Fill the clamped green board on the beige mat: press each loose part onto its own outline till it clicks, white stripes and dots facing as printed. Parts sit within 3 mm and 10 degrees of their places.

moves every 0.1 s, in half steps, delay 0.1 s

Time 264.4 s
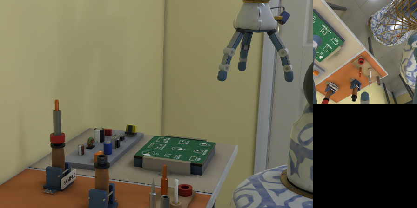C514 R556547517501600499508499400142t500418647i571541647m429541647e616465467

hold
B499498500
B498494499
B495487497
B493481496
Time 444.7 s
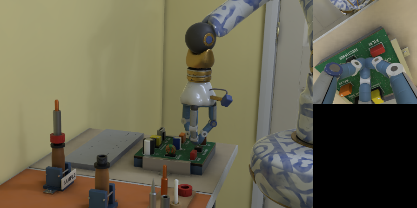C514 R531595548501600499403501476000t500494646i505503646m495503646e594490575

R507512528t500523484i472483475m529483474
Rt500517489i479487483m522487482
R500500500t500510494i486491490m515492490
R500500500500500500500t500504497i495495496m507497496
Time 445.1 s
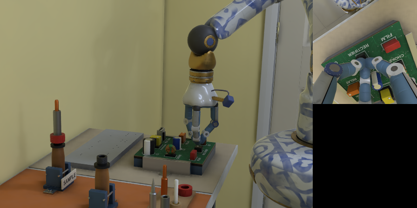C514 R532597553501600499403501476000t500494646i506503646m495503646e598491576

R500500502t500501498i499497498m503499498
R500500504t500501498m503500498
R500502504
R500506504
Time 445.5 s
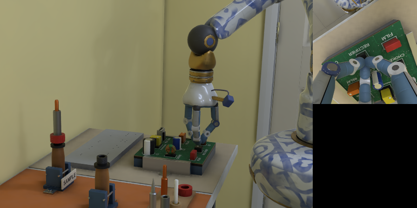C514 R533597553501600499403501476000t500492645i507503646m494504646e598492576

R500512504t500503499
R500518502t500500501i500500501m501501501
R500524500i499499501
R502526500t500501501
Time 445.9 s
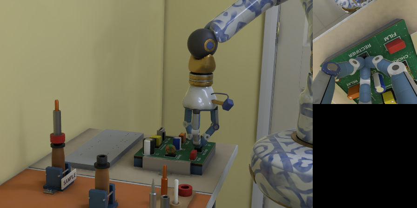C514 R532599554501600499403500476000t500492646i508503646m494504646e597493577

R502526500t500502500i498499500m501500500
hold
R500518500t500504497i493496496m507496496
R500508500500500500500t500521485i473485476m527484476
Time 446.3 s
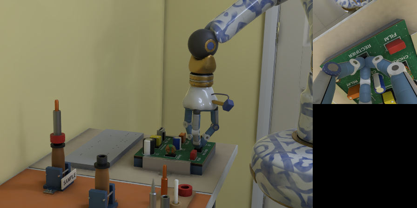C514 R533599554501600500403500476000t500492646i507503646m494504646e597493577

R500498500t500535470i460477452m540477452
R500488502t500538464i458476441m542476441
R494480510i458477443m541476443
R487478525i457477443m541475443
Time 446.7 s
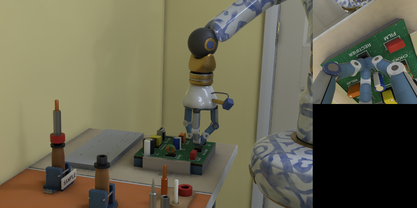C514 R532597554500600500403500476000t500495644i506502644m497504644e598492576

R478478545t500536466
R470478559
R466486563
R468498559
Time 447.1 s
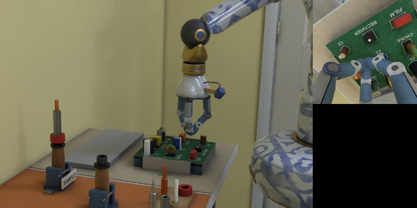C514 R527593564501600499403500476000t500495643i506502644m497504644e598493577

R478508543t500533471i460478451m538476451
R487512525t500528477i463480460m534478460
R494514510502500500500t500523482i468484469m529480469
R498518504t500518487i474487477m523483477
